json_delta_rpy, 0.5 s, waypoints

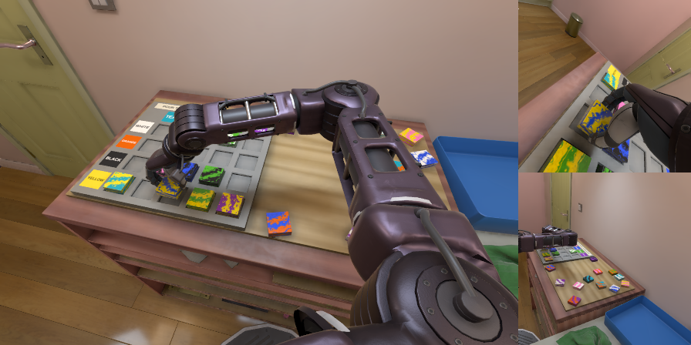R 506 -33 947, 0 0 -100, 71 70 0, 47, tips 13 10 104, 19 69 105, 5 69 105, -8 34 48, -18 34 44. Base. Head -31 50. Camera 118 -42 1373, 55 -34 -76, -52 -86 0

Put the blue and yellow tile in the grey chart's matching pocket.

{"arm": {"position": {"x": -0.1, "y": 5.6, "z": -9.0}, "rotation": {"roll": 0.0, "pitch": 0.1, "yaw": 1.2}, "grip": 0.40, "thumb": {"thumb_x": 1.0, "thumb_y": 19.4, "thumb_z": -2.9}, "index": {"index_x": -0.5, "index_y": -9.3, "index_z": -0.8}, "middle": {"middle_x": 0.6, "middle_y": -9.2, "middle_z": -1.8}, "ring": {"ring_x": -0.1, "ring_y": -0.3, "ring_z": 0.5}, "little": {"little_x": 0.3, "little_y": 0.0, "little_z": 0.0}}, "head": {"pan": 0.1, "tilt": 0.0}}
